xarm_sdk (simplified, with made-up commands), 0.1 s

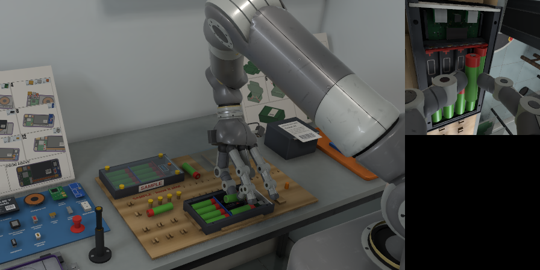R 505 10 65, -47 9 -88, -88 -8 46, 10, tips 0 -19 175, 30 99 175, 0 15 177, -30 95 177. Camera -261 594 720, 75 -47 -47, -49 -87 7
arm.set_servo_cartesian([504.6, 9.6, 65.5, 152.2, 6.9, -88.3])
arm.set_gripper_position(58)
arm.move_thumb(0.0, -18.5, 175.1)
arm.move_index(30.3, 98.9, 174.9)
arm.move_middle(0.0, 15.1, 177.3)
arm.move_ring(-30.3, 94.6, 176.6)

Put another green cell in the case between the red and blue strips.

arm.set_servo_cartesian([504.2, 9.3, 65.1, 152.2, 6.9, -88.2])
arm.set_gripper_position(0)
arm.move_thumb(0.0, -5.3, 169.7)
arm.move_index(30.3, 95.0, 175.6)
arm.move_middle(0.0, -6.2, 167.8)
arm.move_ring(-30.3, 94.4, 176.7)
